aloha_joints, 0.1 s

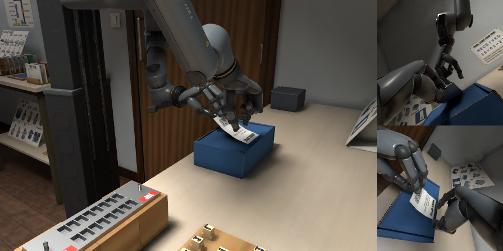R joints 75 64 -124 106 -36 -10 108, 464 -120 124, 12 -4 -99, 50 87 3, 17, tips 17 23 124, 26 69 125, 6 44 75, -13 40 67. L joints -8 21 -67 103 78 51 -74, 392 -62 124, 81 -24 -54, -52 14 -84, 0, tips 17 -36 123, 24 -49 124, 6 -49 125, -13 -47 121. Torso joints 819. Base. Camera 577 -831 376, -32 88 -34, 94 33 -1
[-0.139, 0.368, -1.162, 1.801, 1.355, 0.899, -1.288, 0.00, 0.017, -0.036, 0.123, 0.024, -0.049, 0.124, 0.006, -0.049, 0.125, -0.013, -0.047, 0.121, 1.314, 1.111, -2.171, 1.845, -0.633, -0.168, 1.885, 0.17, 0.017, 0.023, 0.124, 0.026, 0.069, 0.125, 0.006, 0.044, 0.075, -0.013, 0.040, 0.067, 0.819, 0.000, 0.000, 0.000]

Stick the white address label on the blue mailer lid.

[-0.134, 0.359, -1.184, 1.745, 1.322, 0.930, -1.240, 0.00, 0.018, -0.044, 0.121, 0.024, -0.045, 0.123, 0.006, -0.047, 0.124, -0.013, -0.047, 0.121, 1.312, 0.978, -2.182, 1.764, -0.602, -0.212, 1.923, 0.18, 0.017, 0.024, 0.124, 0.025, 0.069, 0.125, 0.006, 0.044, 0.075, -0.013, 0.040, 0.067, 0.819, 0.000, 0.000, 0.000]
